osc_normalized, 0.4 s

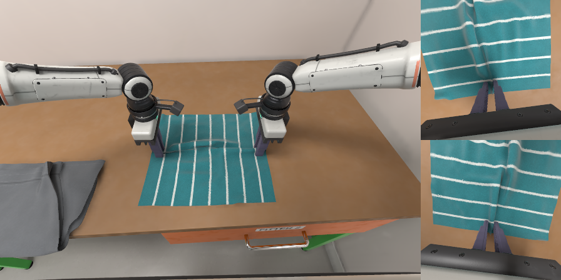R 493 -162 814, 0 0 -100, 100 -1 0, 16. L 493 152 813, 0 0 -100, -100 1 0, 16. Base. Head -1 53. Camera 143 -1 1324, 61 -1 -79, -2 -100 0

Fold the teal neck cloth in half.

[0.004, 0.002, -0.003, 0.000, 0.006, 0.000, 0.84, 0.000, 0.000, 0.000, -0.002, -0.003, -0.006, 0.85, 0.000, 0.000, 0.000, 0.000, 0.000]
